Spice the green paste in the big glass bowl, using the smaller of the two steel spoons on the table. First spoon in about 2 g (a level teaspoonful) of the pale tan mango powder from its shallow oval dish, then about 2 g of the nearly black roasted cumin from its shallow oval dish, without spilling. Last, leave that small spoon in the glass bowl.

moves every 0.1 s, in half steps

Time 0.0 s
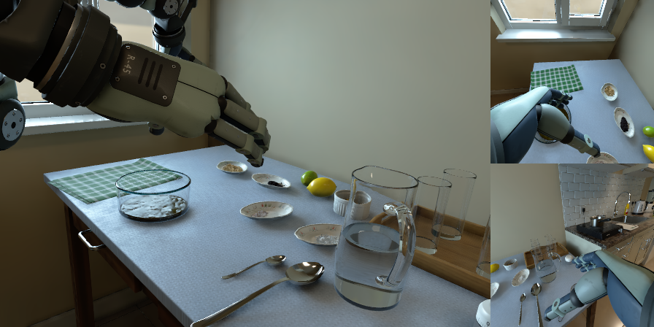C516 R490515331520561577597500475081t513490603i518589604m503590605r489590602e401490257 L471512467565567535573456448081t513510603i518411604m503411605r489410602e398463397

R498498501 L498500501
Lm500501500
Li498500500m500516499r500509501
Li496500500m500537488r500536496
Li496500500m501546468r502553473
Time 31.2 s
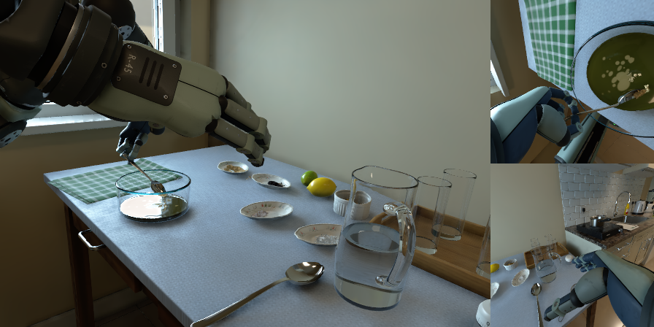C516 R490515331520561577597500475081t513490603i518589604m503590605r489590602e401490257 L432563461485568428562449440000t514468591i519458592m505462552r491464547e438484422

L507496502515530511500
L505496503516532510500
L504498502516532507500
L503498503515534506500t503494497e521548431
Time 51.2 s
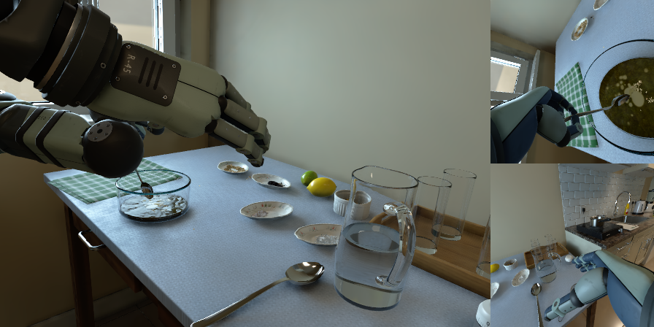C516 R490515331520561577597500476081t513490603i518589604m503590605r489590602e401490257 L431562466470595499483494402000t514468590i516458592m505462552r491464547e448535387

hold
hold
hold
hold
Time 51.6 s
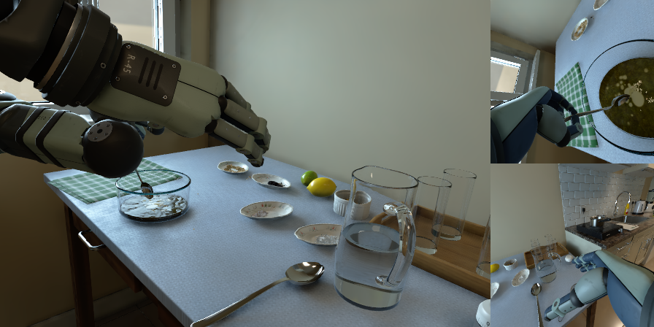C516 R490515331520561577597500476081t513490603i518589604m503590605r489590602e401490257 L431562466470595499483494402000t514468590i516458592m505462552r491464547e448535387

Lt501494497
L500498503
L503492503500500497500
L504482505501500494500
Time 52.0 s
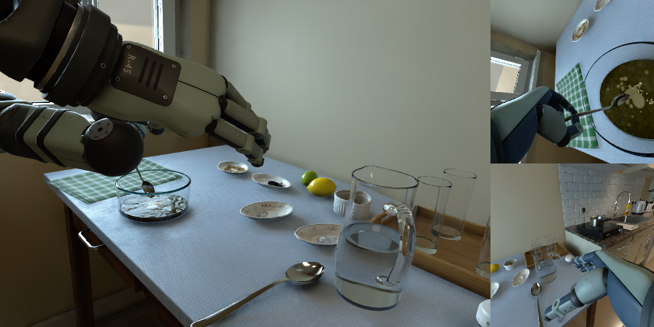C516 R490515331520561577597500476081t513490603i518589604m503590605r489590602e401490257 L432561467472596499483494402000t514468590i516458592m505462552r491464547e449535387

L509466511504498489500
L516456516504496483500e498450501
L522450523506496479500e495436497
L529452528505496475500e494434499
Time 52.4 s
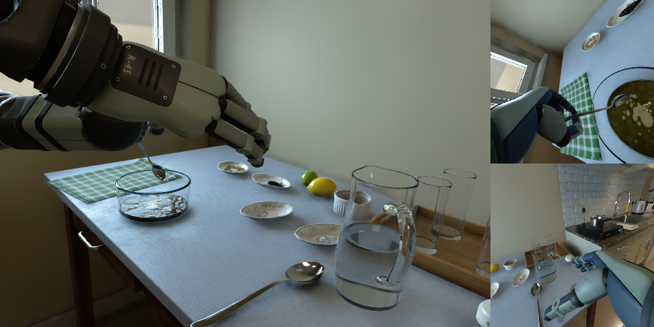C516 R490515331520561577597500476081t513490603i518589604m503590605r489590602e401490257 L436552471484599502485500401000t514468590i516458592m505462552r491464547e448525388

L536464535507496474500e493444504
L542478541508496472500e494456505
L551492546510496474500e500480513
L556500549508496475500e510500528
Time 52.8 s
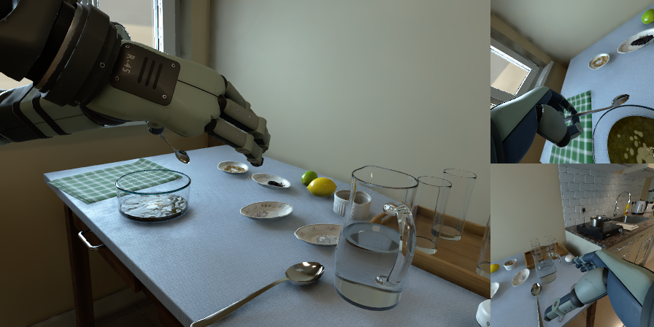C516 R490515331520561577597500476081t513490603i518589604m503590605r489590602e401490257 L446548478501600507488507401000t514468590i516458592m505462552r491464547e448515390

L560508551505496478500i501506496
L563514554506496479500t502493496i502507495
L565518553506498479500t502492496i501508494
L565520553506498479500t502490496i502509494
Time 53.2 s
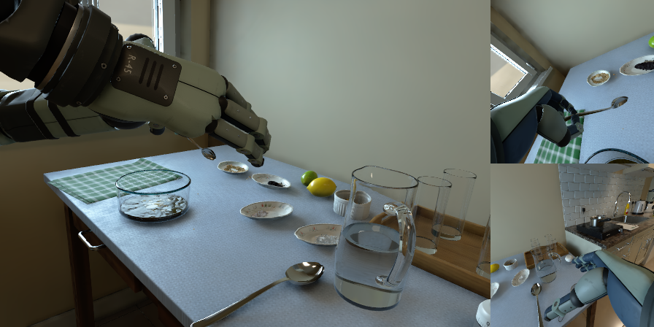C516 R490515331520561577597500475081t513490603i518589604m503590605r489590602e401490257 L460551489516598511492512401000t514468590i516458591m505462552r491464547e451518397

L566524552505496481500t502489495i502510493
L566528552506496482500t502489494e512538534
L566532552508498481500e511542532
L566536552506498479500e510540534
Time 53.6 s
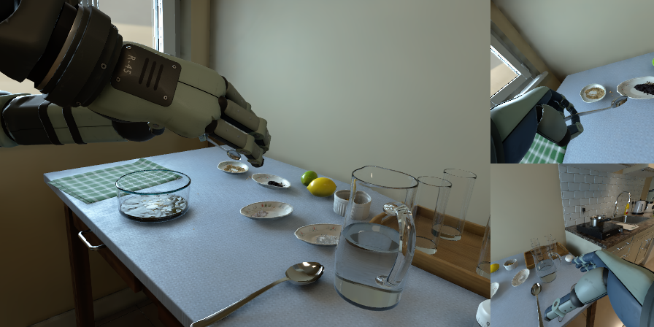C516 R490515331520561577597500475081t513490603i518589604m503590605r489590602e401491257 L478558502531594516497517402000t515468590i516458592m505462552r491464547e454525404

L566540552506496479500e507540531
Re503496500 L563544552506496479500e505544532
L561552546507496476500e503550526
L556558542507496476500e500552526
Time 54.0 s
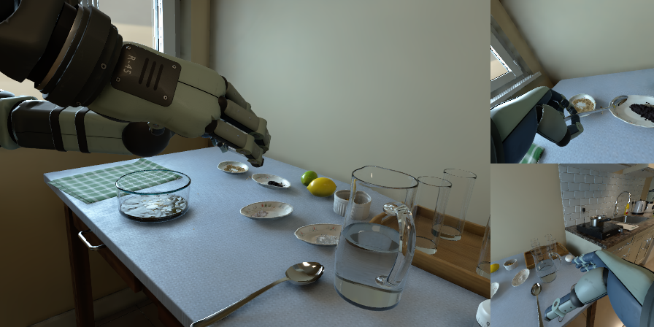C516 R490516331520561577597500475081t513490603i518589604m503590605r489590602e401490257 L492568512545587520503521402000t515468590i516458592m505462552r491464547e455533411

L548558536508496478500e498552523
L537552529506498479500e496548517
L522540518504498483500
L513526510504498489500
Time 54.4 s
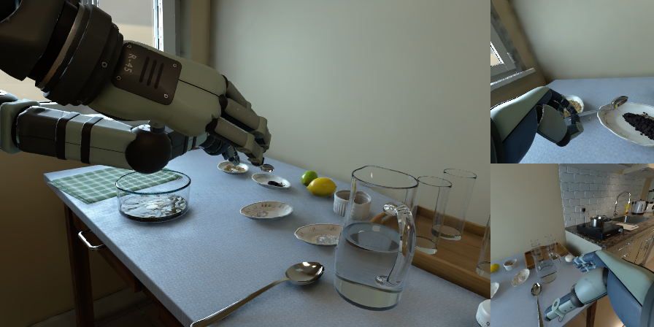C516 R490515331520561577597500476081t513490603i518589604m503590605r489590602e401490257 L500578518555580523507523403000t515468590i516458592m505462552r491464547e454543415

L504512505
hold
hold
hold
